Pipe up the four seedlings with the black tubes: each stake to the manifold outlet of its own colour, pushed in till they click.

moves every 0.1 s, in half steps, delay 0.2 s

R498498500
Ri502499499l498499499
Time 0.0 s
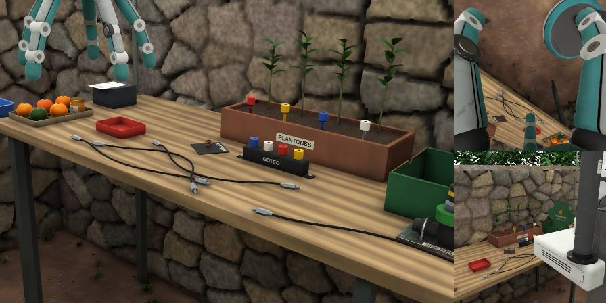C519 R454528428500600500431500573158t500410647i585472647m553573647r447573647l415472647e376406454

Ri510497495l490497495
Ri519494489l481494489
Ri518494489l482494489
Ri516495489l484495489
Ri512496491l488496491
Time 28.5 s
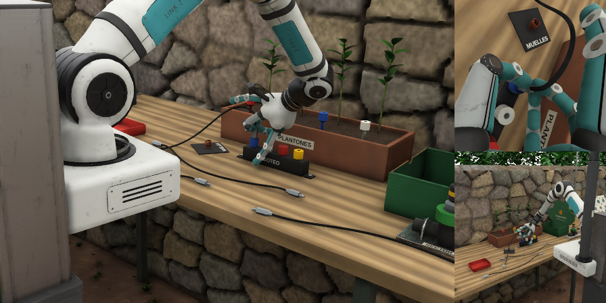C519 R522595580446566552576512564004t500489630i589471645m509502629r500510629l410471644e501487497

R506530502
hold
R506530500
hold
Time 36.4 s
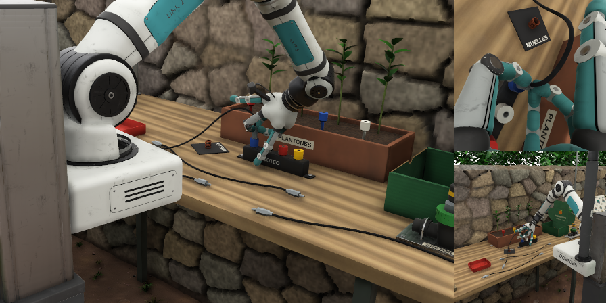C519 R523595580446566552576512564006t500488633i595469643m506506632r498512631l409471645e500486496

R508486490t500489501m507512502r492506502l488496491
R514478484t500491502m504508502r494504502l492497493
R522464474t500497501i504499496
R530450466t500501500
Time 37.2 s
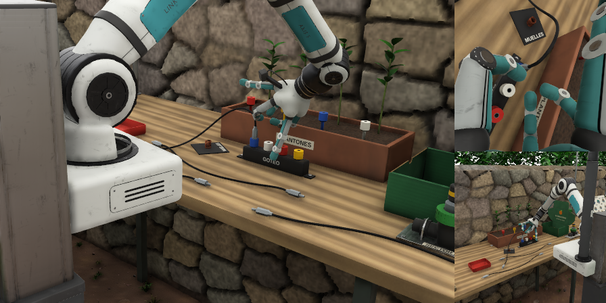C519 R530584573446566553576511564027t500479633i605466636m512517632r488517633l388463629e500481490

R510482486
hold
R500498500
hold
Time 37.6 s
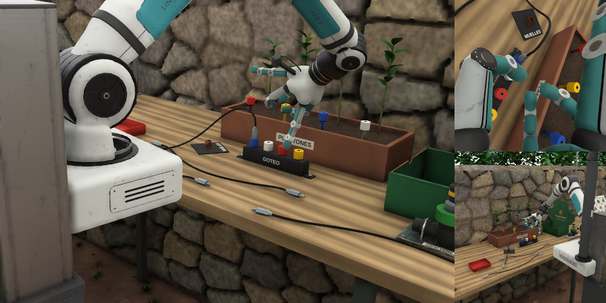C519 R536576568446566553576511564026t500479633i605466636m512517632r488517633l388463629e500478486

R498498496498500500500
R496498492492504500500
R496498488482512500500
R492498480468526504500
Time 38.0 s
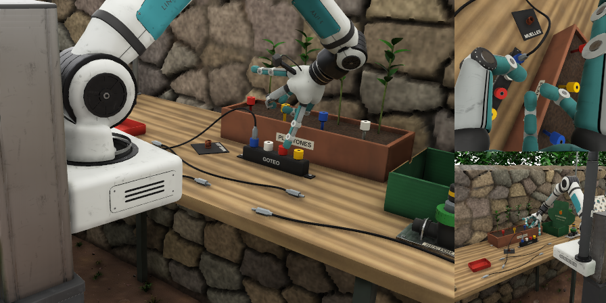C519 R536576568446566552576512564026t500479633i605466636m512517632r488517633l388463629e500478486

R486498470456538506500
R482502462448552510500
R480506456446562512500
R478512454448566512500
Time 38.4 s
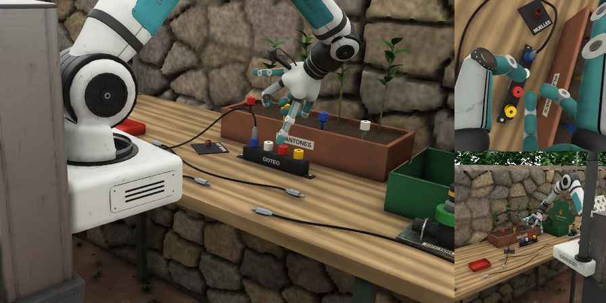C519 R534576564453576545586527544026t500479633i605466636m512517632r488517633l388463629e494474484

R476516452450568510500
R474518452454572508500
R472520450458572504500
R470524450462572502500
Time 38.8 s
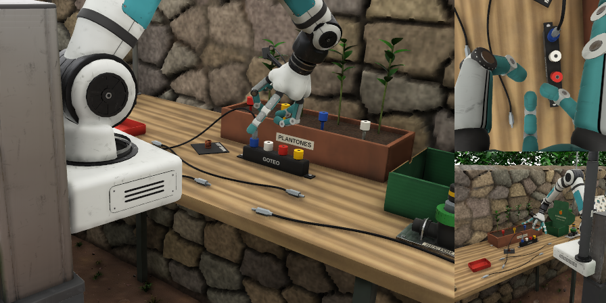C519 R530579554465588532590541485026t500479633i605466636m512517632r488517633l388463629e486467480

R470526452464574502500
R470528452468574500500
R470530452470572496500
R470532454474572494500
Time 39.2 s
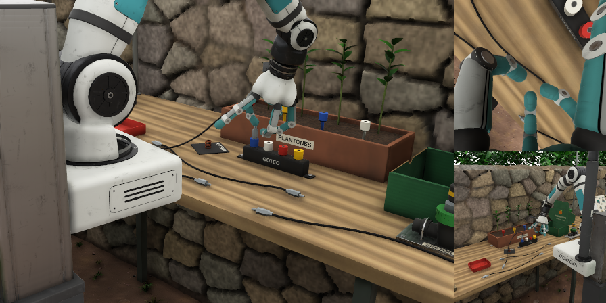C519 R524585543478595520564530429026t500479633i605466636m512517632r488517633l388463629e478462476

R470534456478572494500
R472536458480570492500
R474536462482568492500
R476536468486564492500
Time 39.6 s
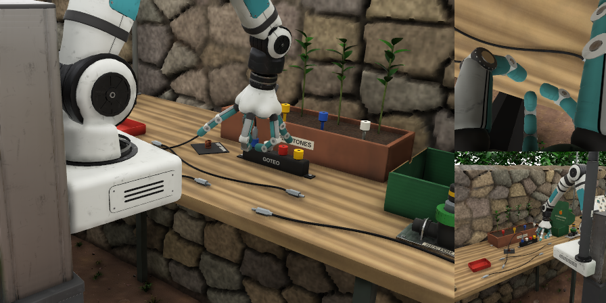C519 R518592534489599511523513404026t500479633i605466636m512517632r488517633l388463629e473460474

R482534472490558494500
R488526480496542496500
R494516488498528498500
R496506494498514498500
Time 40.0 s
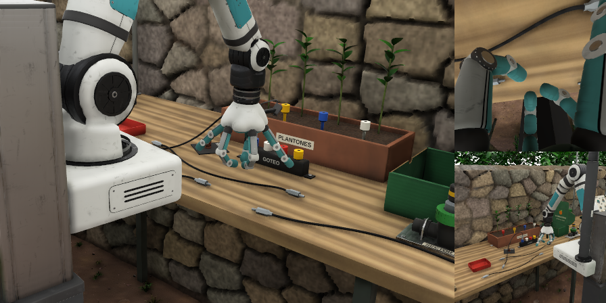C519 R513601525498600501469501405026t500479633i605466636m512517632r488517633l388463629e471460475

hold
hold
hold
B500504500
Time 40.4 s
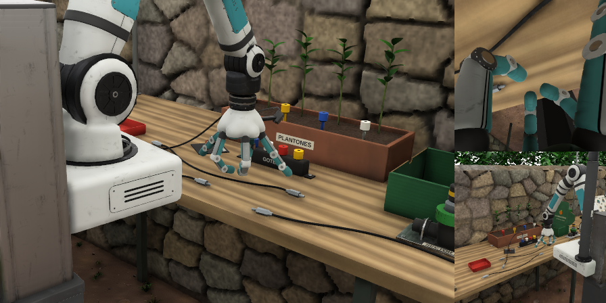C519 R512603524500600500457500410026t500479633i605466636m512517632r488517633l388463629e472460476

B500516500
B500530501
B500542501
B500546501
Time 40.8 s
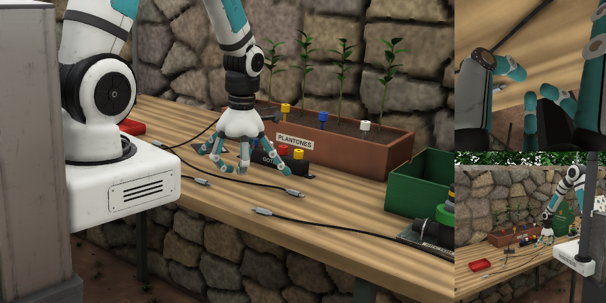C519 R511603525500600500457500410026t500479633i605466636m512517632r488517633l388463629e470460478

B500542501
B500531501
B500515501
hold
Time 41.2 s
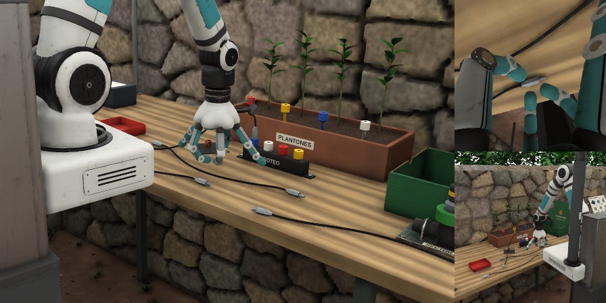C519 R497603541500600500458500409026t500479633i605466636m512517632r488517633l388463629e457460492

hold
hold
hold
hold
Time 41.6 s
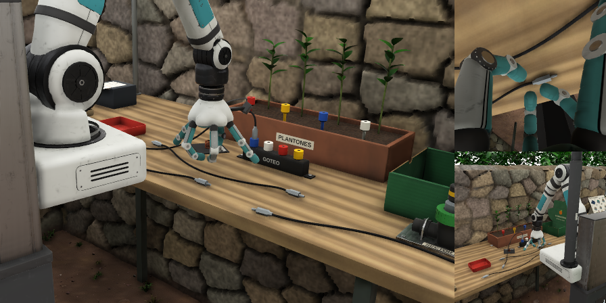C519 R495603543500600500458500409026t500479633i605466636m512517632r488517633l388463629e454460495

hold
hold
hold
R494508490500504500500
